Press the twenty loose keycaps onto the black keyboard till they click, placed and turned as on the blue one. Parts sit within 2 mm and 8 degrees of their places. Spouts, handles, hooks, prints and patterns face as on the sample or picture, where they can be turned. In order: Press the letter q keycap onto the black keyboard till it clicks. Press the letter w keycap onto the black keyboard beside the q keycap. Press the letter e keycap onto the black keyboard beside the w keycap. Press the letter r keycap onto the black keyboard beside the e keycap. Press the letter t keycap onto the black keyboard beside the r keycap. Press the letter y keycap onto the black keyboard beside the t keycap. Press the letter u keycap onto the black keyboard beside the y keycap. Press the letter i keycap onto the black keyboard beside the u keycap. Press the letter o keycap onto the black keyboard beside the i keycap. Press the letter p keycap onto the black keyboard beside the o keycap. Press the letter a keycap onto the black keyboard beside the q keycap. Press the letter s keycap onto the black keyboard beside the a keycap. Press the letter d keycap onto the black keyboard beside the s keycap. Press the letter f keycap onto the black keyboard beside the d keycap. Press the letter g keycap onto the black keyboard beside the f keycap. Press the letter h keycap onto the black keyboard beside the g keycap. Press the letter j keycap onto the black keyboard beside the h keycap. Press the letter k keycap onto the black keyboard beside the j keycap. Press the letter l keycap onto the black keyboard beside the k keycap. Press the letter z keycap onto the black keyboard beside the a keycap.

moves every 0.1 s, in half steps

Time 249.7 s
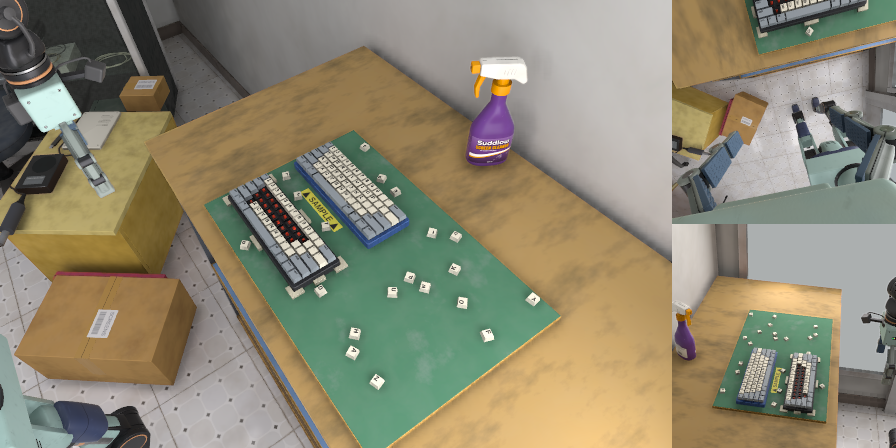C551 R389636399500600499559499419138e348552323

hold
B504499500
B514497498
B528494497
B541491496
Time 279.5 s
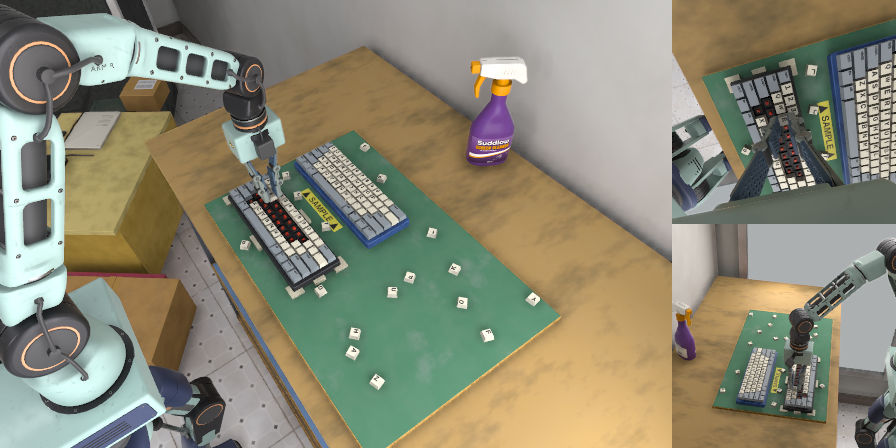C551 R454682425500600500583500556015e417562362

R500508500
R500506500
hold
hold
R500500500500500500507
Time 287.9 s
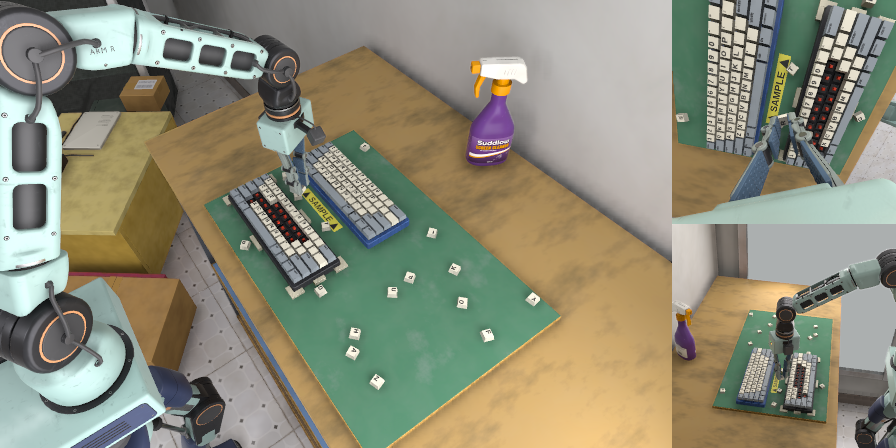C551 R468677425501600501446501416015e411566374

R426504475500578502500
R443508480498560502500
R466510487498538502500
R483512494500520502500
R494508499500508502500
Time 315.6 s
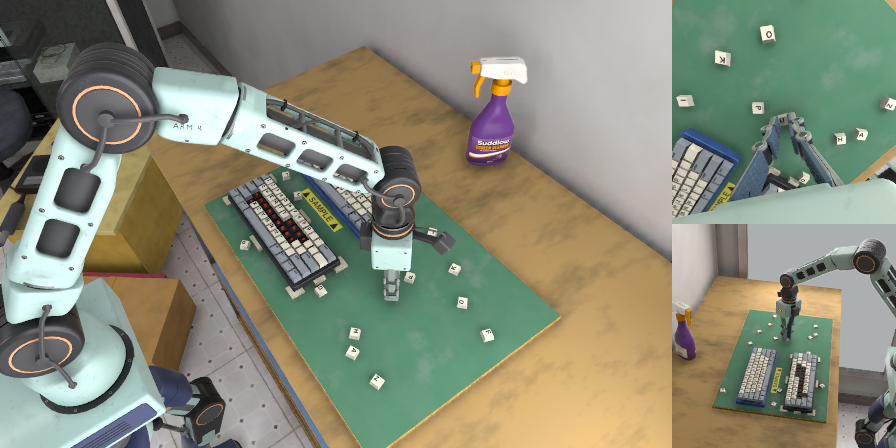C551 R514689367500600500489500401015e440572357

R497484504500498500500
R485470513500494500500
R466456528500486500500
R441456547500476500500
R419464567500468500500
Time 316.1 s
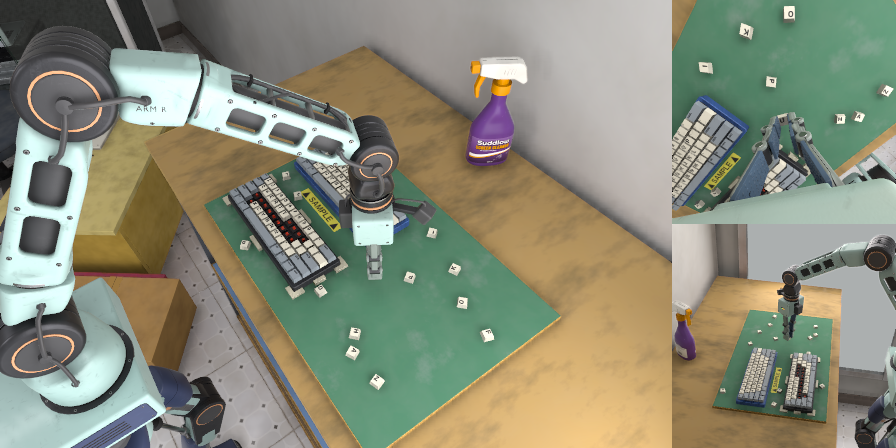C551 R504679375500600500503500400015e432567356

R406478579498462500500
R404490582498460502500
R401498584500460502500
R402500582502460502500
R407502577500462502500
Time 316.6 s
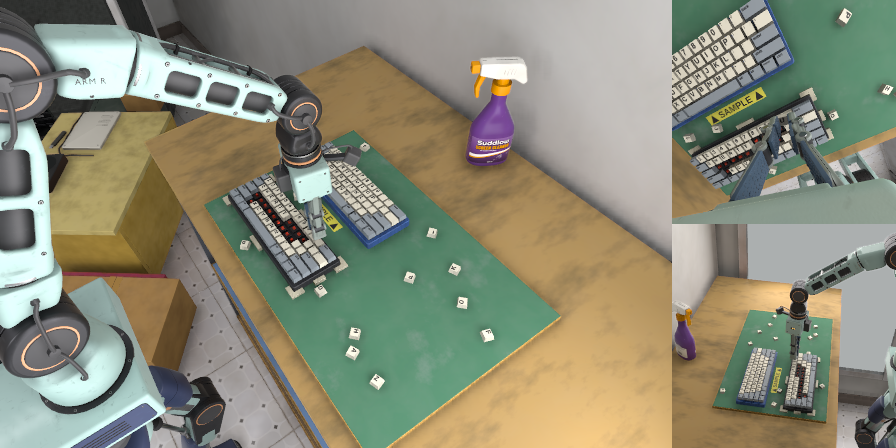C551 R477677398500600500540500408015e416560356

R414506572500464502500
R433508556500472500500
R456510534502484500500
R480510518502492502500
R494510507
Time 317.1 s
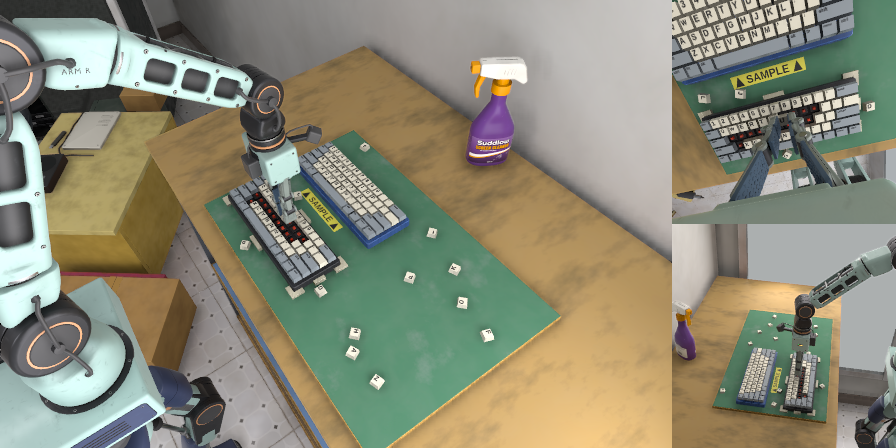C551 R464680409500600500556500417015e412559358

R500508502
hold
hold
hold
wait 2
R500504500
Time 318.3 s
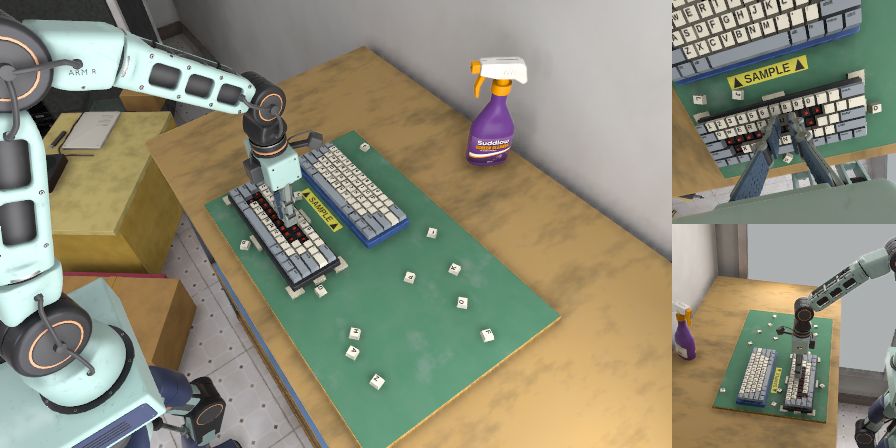C551 R464683409500600500556500417015e412560360

R500504500
R500502500
hold
hold
R500500500500500500506
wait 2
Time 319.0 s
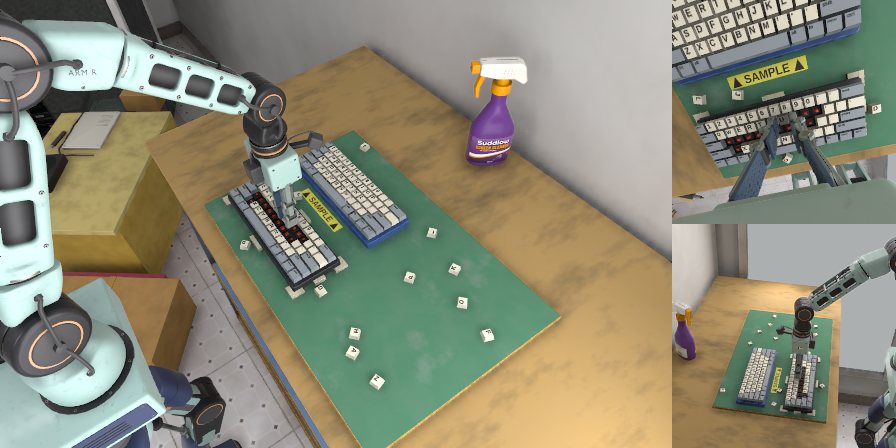C551 R464683408500600500556500417021e412560360

R500500500
R500496500
R500494500
hold
R500498500
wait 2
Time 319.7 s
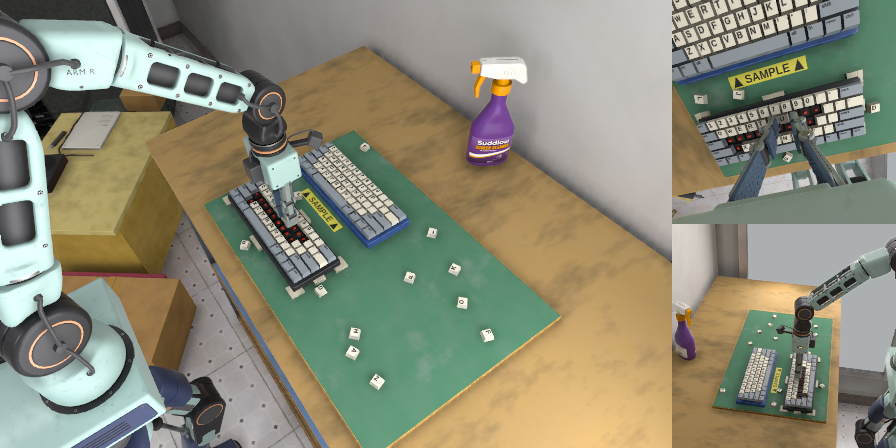C551 R464682409500600500556500417022e412560360

R504498503503500495478
R509498506506500489500
R509498506509500487500
R509500506509500487500
R507502506506500489500
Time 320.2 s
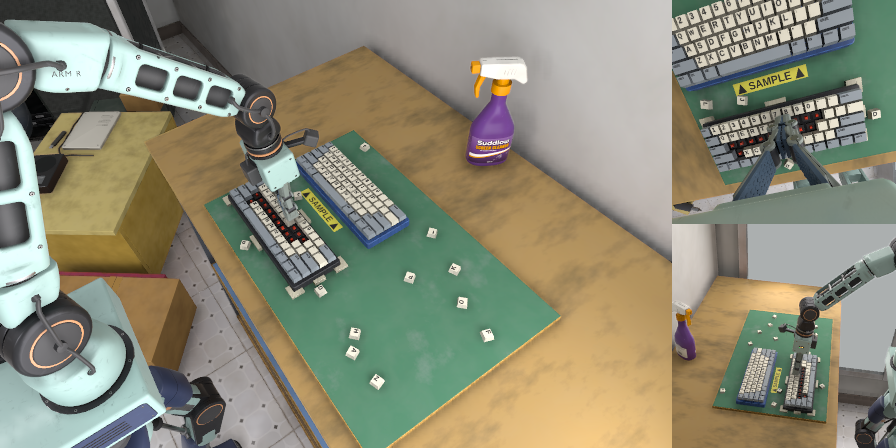C551 R466681410508599506556500417000e409558357

R504506503504500493500
R502516500
R498526498
R496532497
R495538495
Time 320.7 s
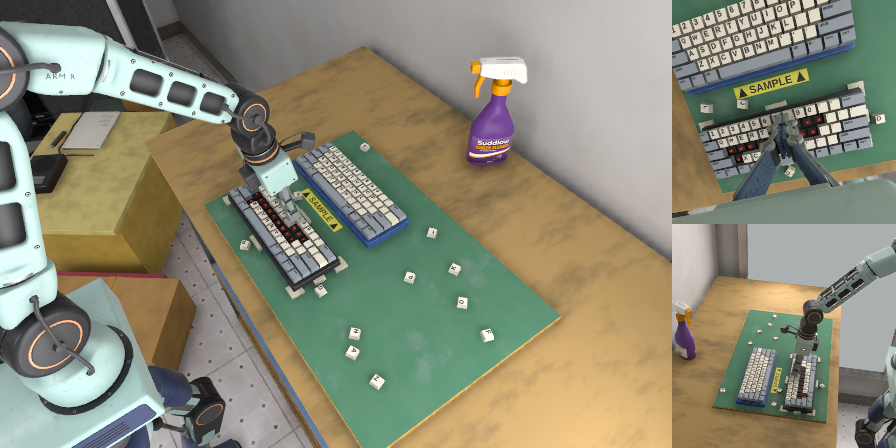C551 R466683410513599508556500417000e409558358

R495540495
R495538495
R496522497
R500504500
R500500500
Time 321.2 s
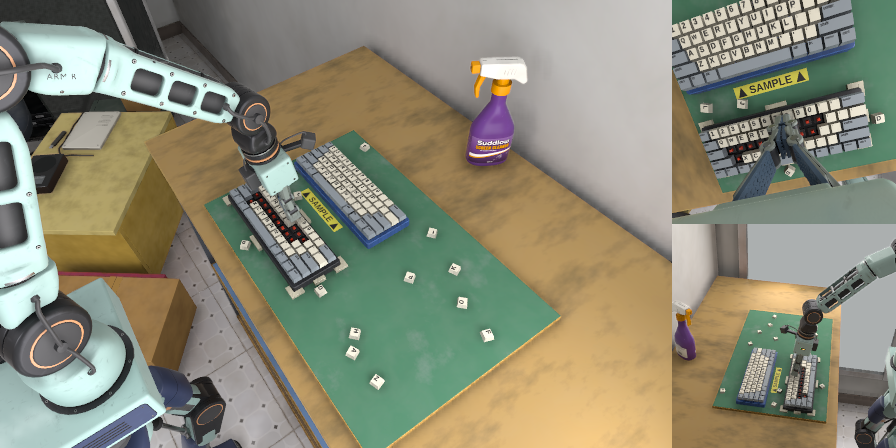C551 R466683410512599508556500417000e409558357

hold
hold
hold
R502494500499502504524
R509486498496504507500
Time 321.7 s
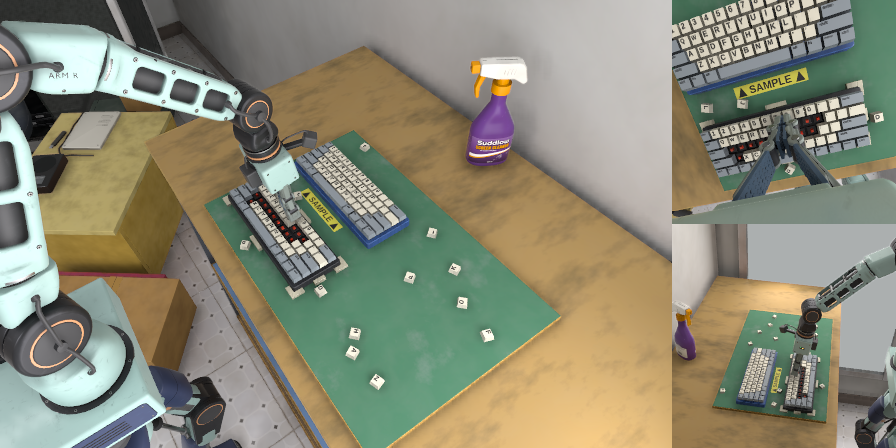C551 R467682410510599507555500417004e409558357

R531482496494512511500
R557484493491522514500
R588492489493534513500
R611498484496542509500
R622500482499546506500
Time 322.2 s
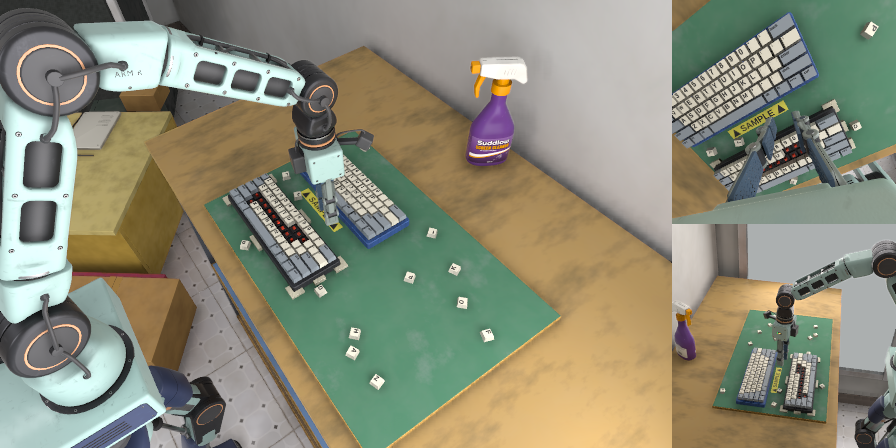C551 R489679407500600500529500404030e422565365

R626502483500550500500
R626502483500550498500
R626500483500550498500
R626506485500548498500
R617514487502544498500
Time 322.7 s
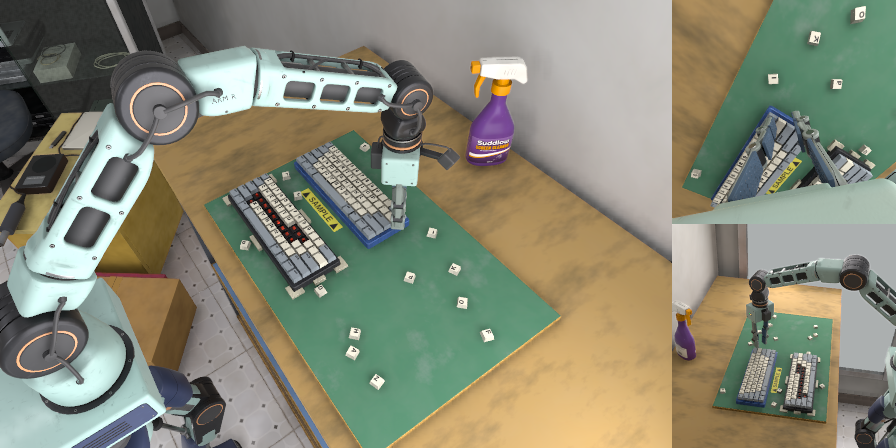C551 R523680403499600499482499402030e443583372

R599524487500538498500
R571528490501528496500
R539528498501516496500
R516522499
R504518501
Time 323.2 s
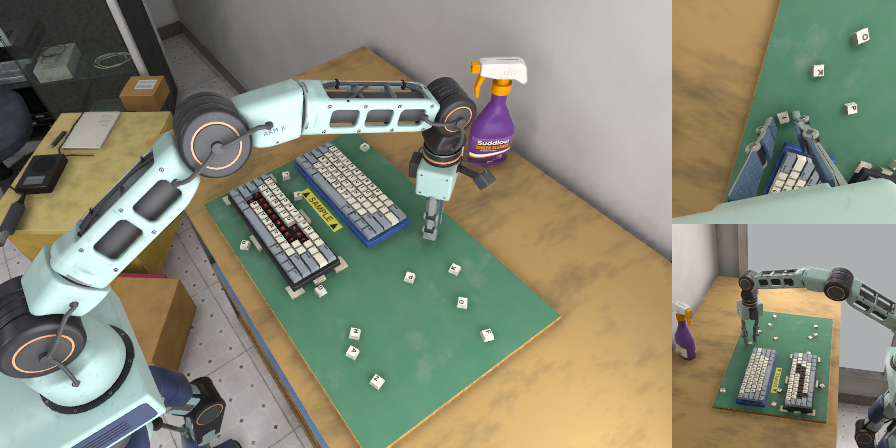C551 R537687401500600499464499407030e456599373

R502514500
R500508500
R500504500
hold
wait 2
R500500500500500500485
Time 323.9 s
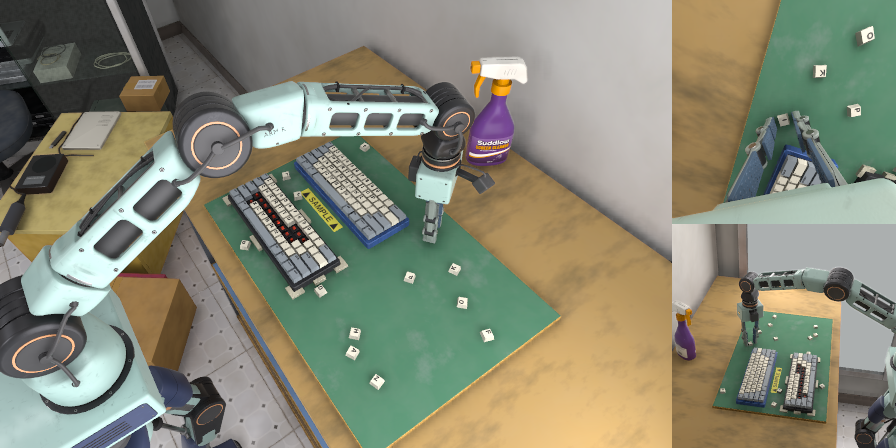C551 R537689401500600500465500407030e456599373

hold
hold
hold
R498494500
R496484501500498500500
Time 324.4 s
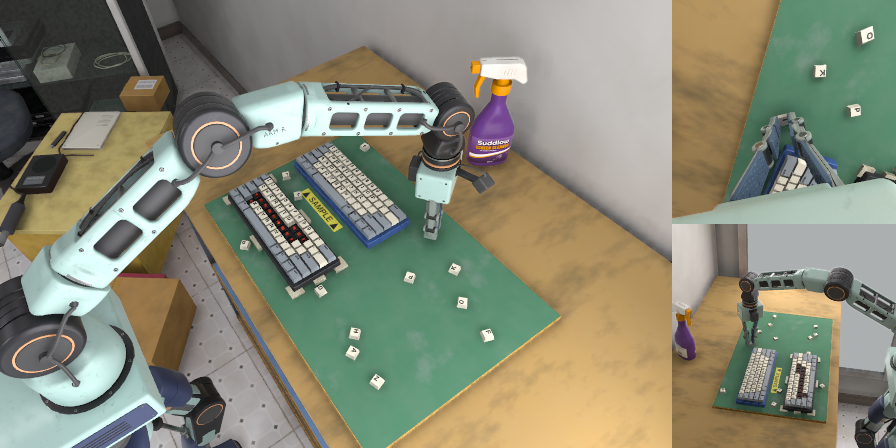C551 R536689401500600500465500407015e455599373

R487470502500488500500
R473458503500470500500
R453456503500450500500
R432462504500430500500
R422476504500420500500
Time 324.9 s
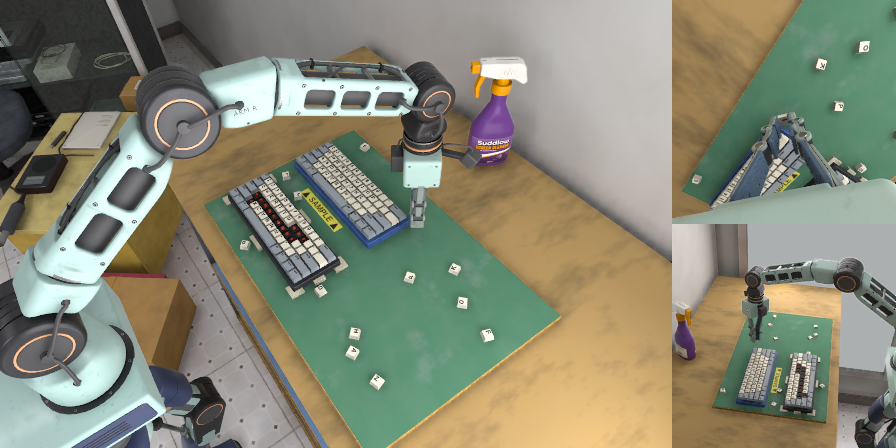C551 R526679402500600500501500400015e447586370

R417490506500416500500
R417498506498412500500
R417500506498412500500
R417500506500414502500
R418500504500414502500
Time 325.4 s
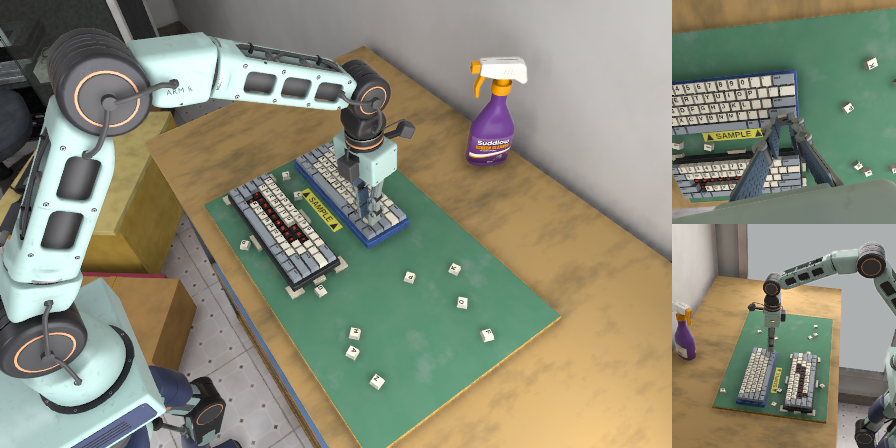C551 R503677403501600500575500433015e433570363

R420500504498414502500
R417498506498412500500
R417498506500414500500
R415500505500412502500
R422502504500418502500
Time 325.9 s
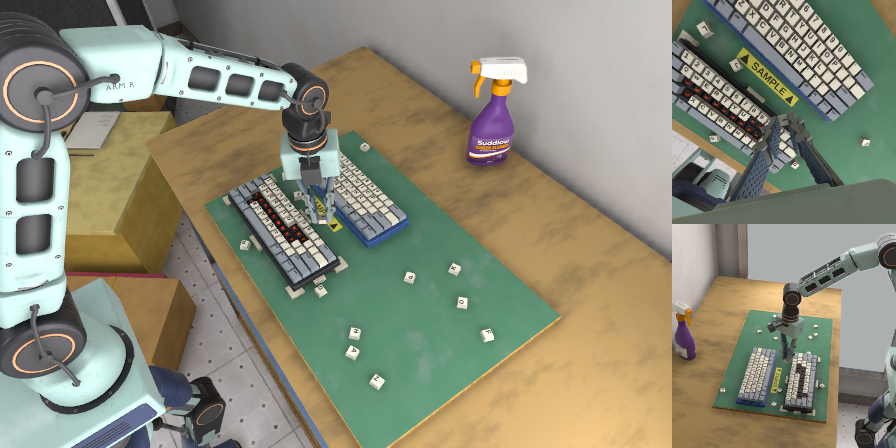C551 R480677404501600500599499511015e422562355

R429504506500426502500
R444508503500440502500
R467510501500464500500
R484510501500482500500
R494508501
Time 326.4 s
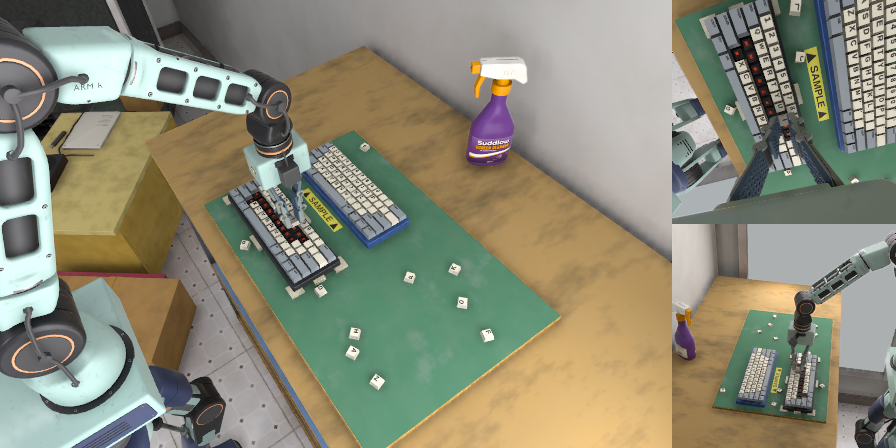C551 R467679405501600500584499555015e418559351

R500508500500498502500
hold
hold
hold
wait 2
R498504500
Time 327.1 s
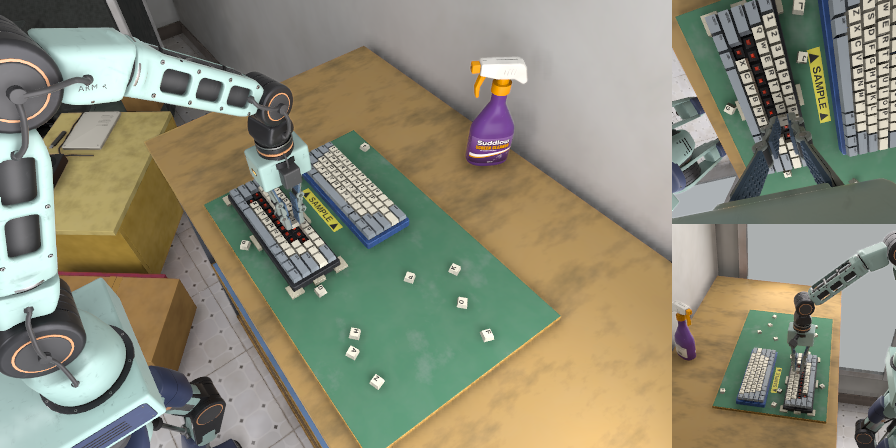C551 R467680405500600500583500556015e418559352

R498506500
R500508500
R500510500
R500510500
R500506500
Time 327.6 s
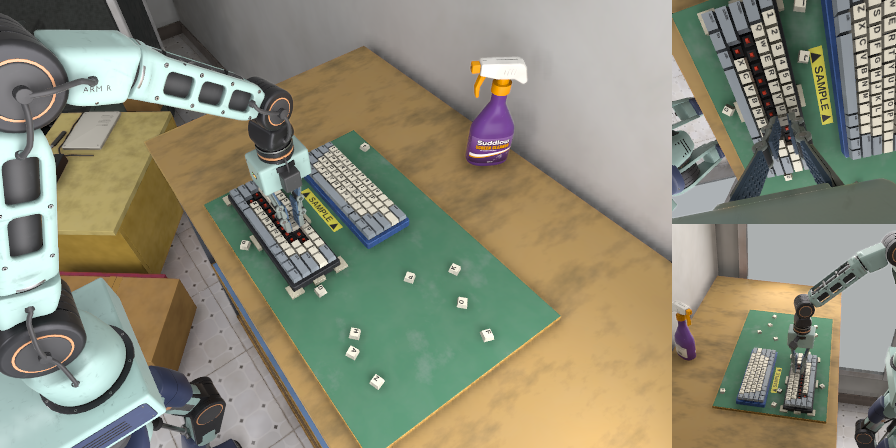C551 R467683405500600500583500556015e419560353

R500502500
R500502500
hold
hold
R500500500500500500506
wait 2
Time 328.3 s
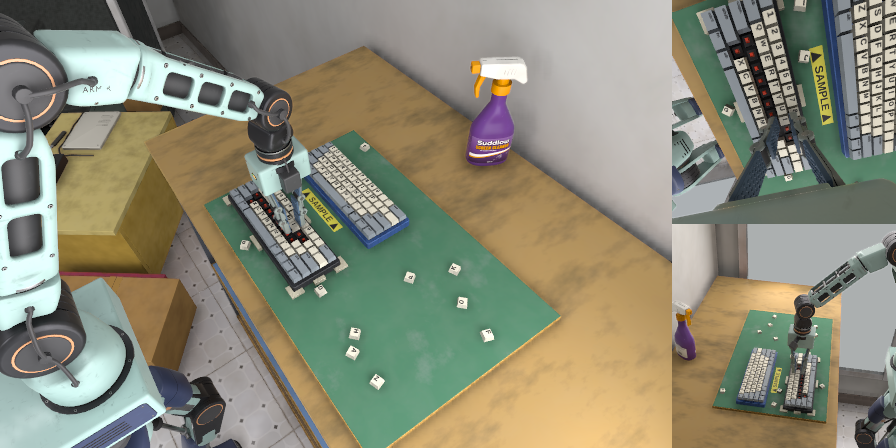C551 R467683405500600500583500556021e419560353

hold
R500496500
R500494500
hold
R500498500
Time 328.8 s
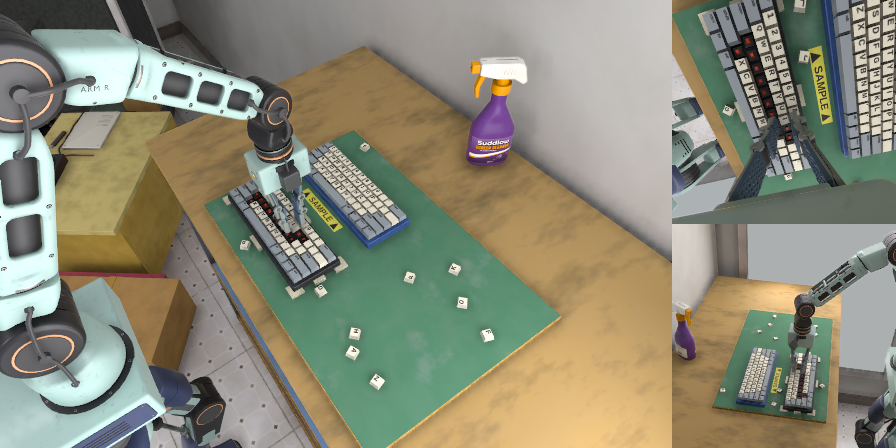C551 R467682405500600500583500556021e419560352

hold
hold
hold
R499500504504500503479
R496498507509500506500
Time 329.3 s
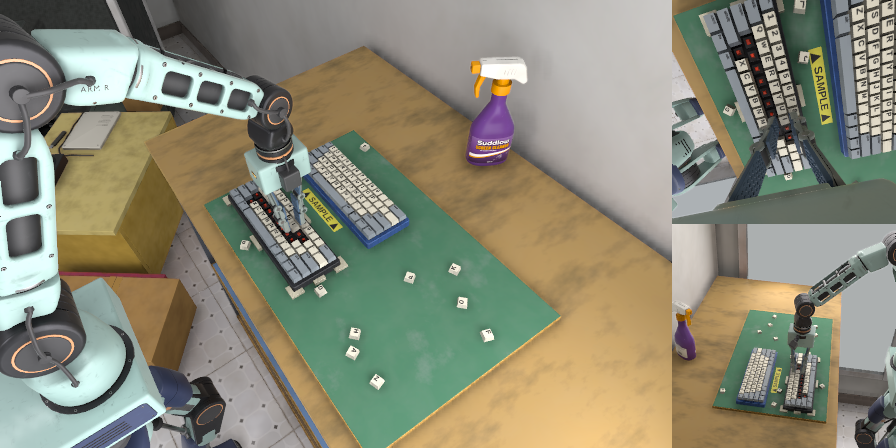C551 R467682405500600500583500556021e419560352

R494498507513500509500
R494500507513500509500
R496502507511500506500
R499506506507500504500
R498516500504500503500
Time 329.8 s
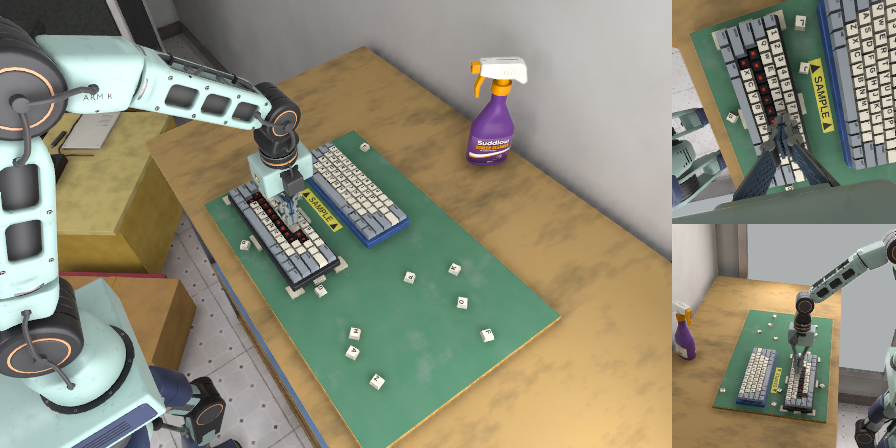C551 R466682407493599511583500556000e421560349

R496528497
R496530497
R495536495
R495540495
R495536495
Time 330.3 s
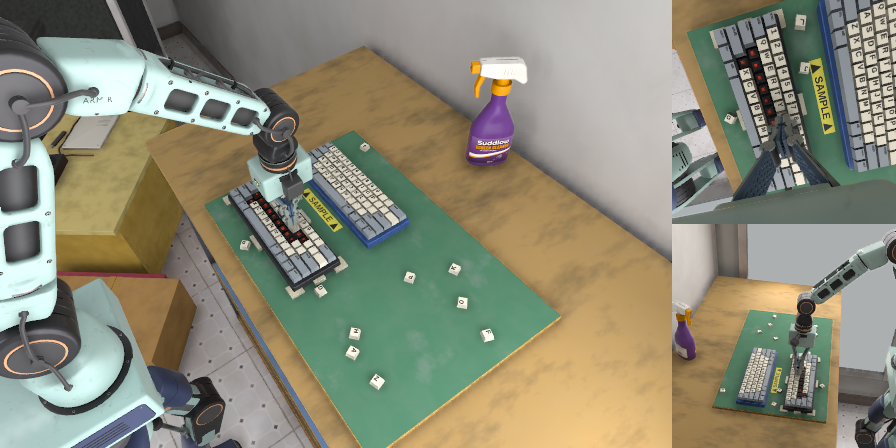C551 R466683407494599512583498556000e421560350

R496520497
R500504500
R500500500
hold
hold
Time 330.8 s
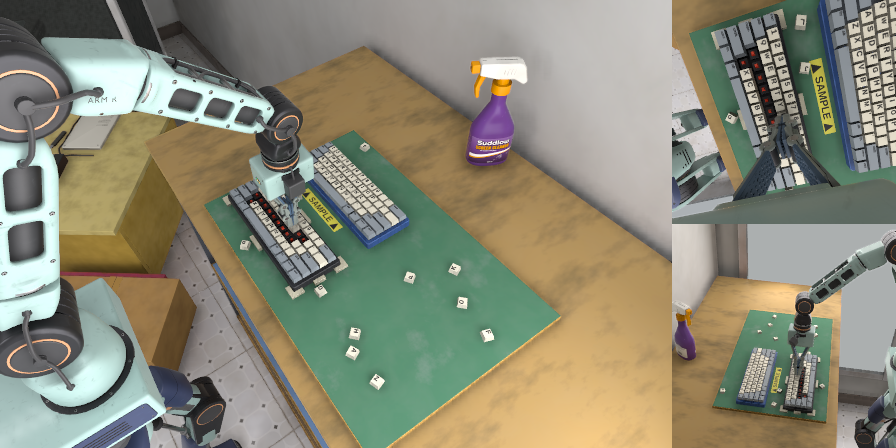C551 R466683407492599511583500556000e422560350

R502494498496502497524
R507486493493504494500
R526482483489508494500
R551482470487514493500
R578490457487522493500
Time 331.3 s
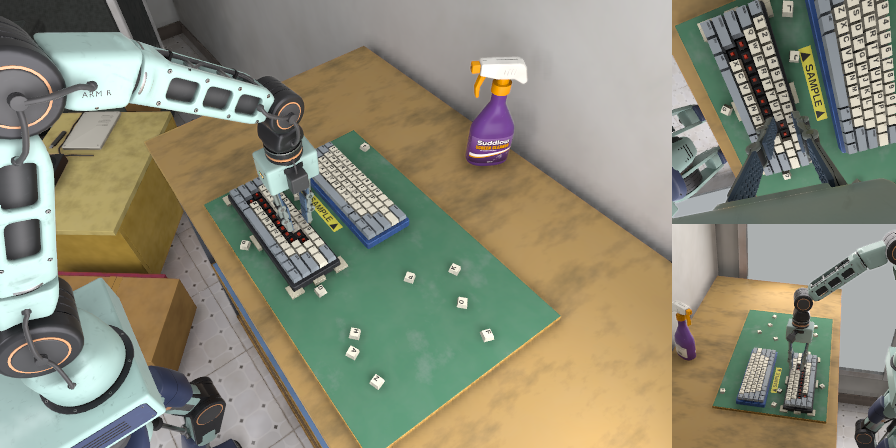C551 R472680403497600504587500550030e421560350

R595498444491528496500
R607502436495532497500e542520506
R612502433498534498500e546522503
R609500437500534500500
R609500435500532500500
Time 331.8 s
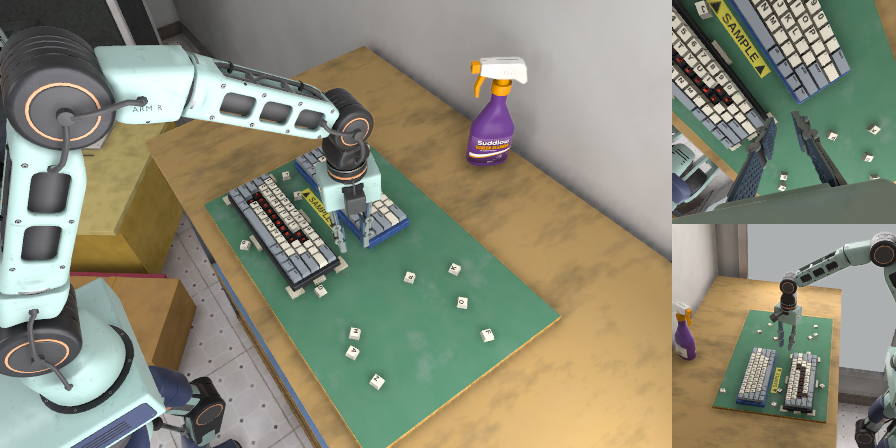C551 R500679386499600500598501522030e433566351

R609502437500532498500
R609502437500534498500
R609508437500532498500
R607516436500532498500
R598522442500530498500
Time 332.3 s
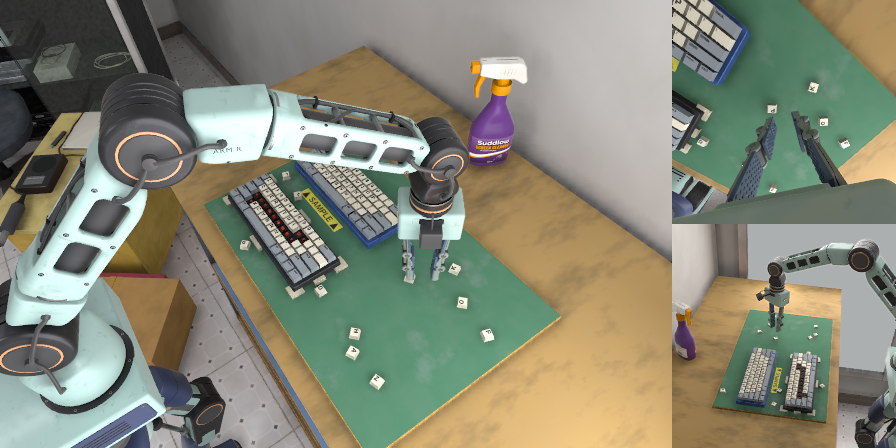C551 R530681369499600500600501491030e451579349

R586528448498526498500
R560530465498518498500
R535526481500510498500
R514518493500504498500
R504514501
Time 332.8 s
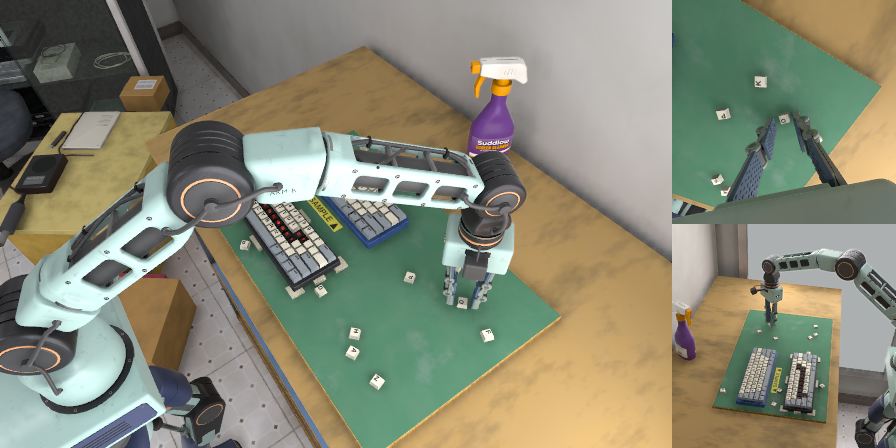C551 R545688360499600500597501476030e462592347

R500510502
hold
hold
hold
hold
R500500500500500500485
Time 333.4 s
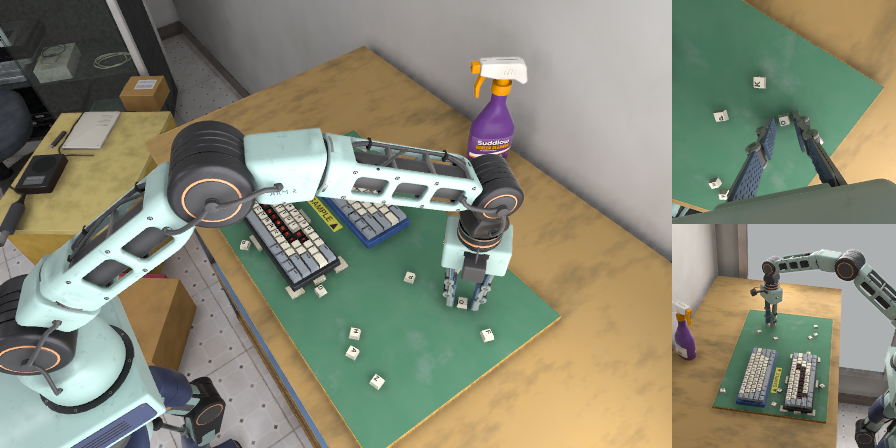C551 R545689361500600500597500476030e462592347

hold
hold
hold
R498494502
R495484503500504500500
